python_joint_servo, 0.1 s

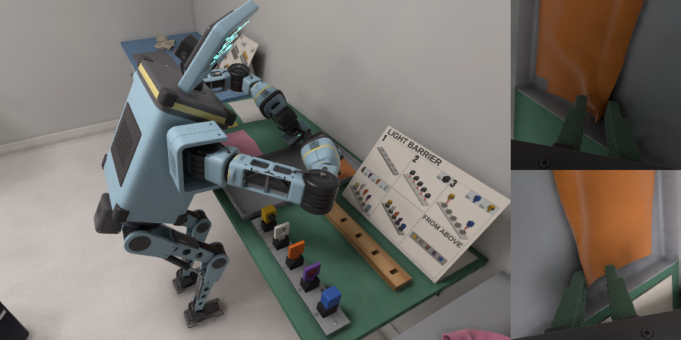R joints 115 52 -95 111 -126 69 -23, 585 -253 32, 51 -2 -86, 86 1 51, 22. L joints 122 5 -103 88 -122 76 1, 587 -37 32, 53 1 -85, -85 -1 -53, 22. Torso joints 350. Base. Camera -131 -988 830, 35 70 -62, 89 -45 0
right.servo_j([2.013, 0.914, -1.661, 1.946, -2.192, 1.206, -0.404])
right.gripper.move(0.022)
left.servo_j([2.126, 0.089, -1.803, 1.531, -2.122, 1.319, 0.017])
left.gripper.move(0.022)
torso.move(0.350)
base.move(0.000, 0.000, 0.000)

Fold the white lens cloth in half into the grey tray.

right.servo_j([2.017, 0.936, -1.656, 1.989, -2.194, 1.224, -0.390])
left.servo_j([2.135, 0.100, -1.800, 1.580, -2.123, 1.342, 0.047])
